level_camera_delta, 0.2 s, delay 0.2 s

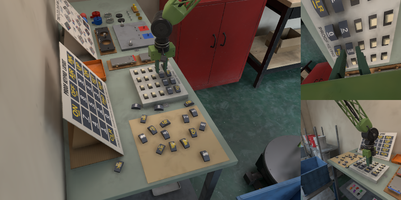R 47 700 899, 0 100 0, -95 0 -31, 27. Base. Camera 1613, 0 70 71, 100 0 0

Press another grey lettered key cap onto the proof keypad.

R498497400500477500521 B500500500
